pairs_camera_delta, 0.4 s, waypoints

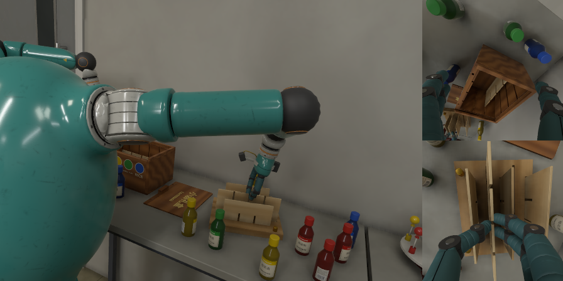R 132 174 979, -27 89 37, 10 -35 93, 0, tips 0 -8 145, 12 8 146, -12 7 147. L -417 -62 1163, 16 95 28, 0 -28 96, 126, tips 0 75 145, 12 -74 147, -12 -74 147. Base. Camera 541, 12 -95 -29

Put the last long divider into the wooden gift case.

R: position x=+1 y=-72 z=-18 rotation rx=+0.1 ry=-0.1 rz=+0.5 grip=+1 thumb thumb_x=+0 thumb_y=+17 thumb_z=-8 index index_x=+0 index_y=-11 index_z=-5 middle middle_x=+0 middle_y=-13 middle_z=-6 | L: position x=+0 y=+0 z=+0 | base forward=-1 left=+0 turn_left=+0.0
